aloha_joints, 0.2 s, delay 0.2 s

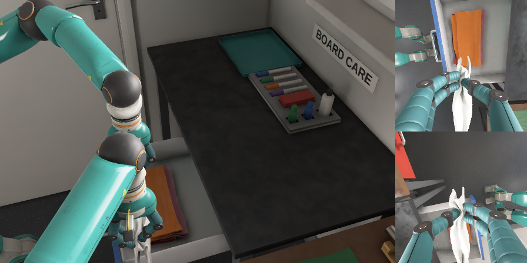R joints 109 88 -59 110 106 -101 -121, 469 -296 951, -2 0 -100, -99 15 2, 3, tips 0 -10 144, 12 10 145, -12 10 145. L joints 149 22 -104 68 -50 80 58, 497 -113 944, -2 0 -100, 99 -15 -2, 1, tips 0 8 143, 12 -10 145, -12 -9 145. Torso joints 358. Base. Camera 464 -734 1622, 21 70 -68, 95 -30 -1
[2.606, 0.390, -1.811, 1.182, -0.875, 1.390, 1.016, 0.01, 0.000, 0.008, 0.143, 0.012, -0.010, 0.145, -0.012, -0.009, 0.145, 1.901, 1.533, -1.034, 1.911, 1.853, -1.769, -2.112, 0.02, 0.000, -0.010, 0.144, 0.012, 0.010, 0.145, -0.012, 0.010, 0.145, 0.358, 0.000, 0.000, 0.000]

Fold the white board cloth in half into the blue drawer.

[2.587, 0.560, -1.830, 1.349, -0.859, 1.391, 1.051, 0.00, 0.000, -0.009, 0.134, 0.012, 0.004, 0.139, -0.012, 0.005, 0.139, 1.934, 1.352, -1.038, 1.855, 1.870, -1.818, -2.047, 0.00, 0.000, 0.008, 0.134, 0.012, -0.004, 0.139, -0.012, -0.003, 0.139, 0.358, 0.000, 0.000, 0.000]
